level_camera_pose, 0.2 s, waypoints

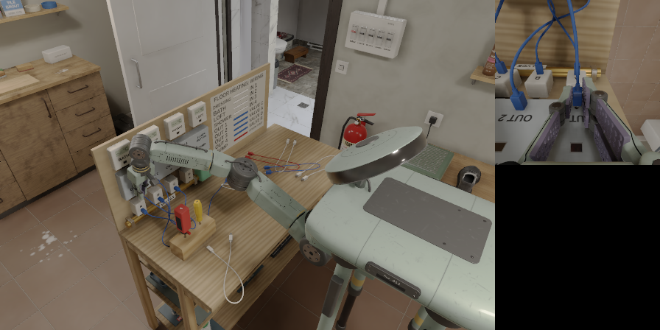R -402 914 993, -19 97 15, -62 0 -79, 13. Base. Camera 1919, 1 62 79, 100 -1 0
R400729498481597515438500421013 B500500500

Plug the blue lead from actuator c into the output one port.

R399729499481597515438500421000
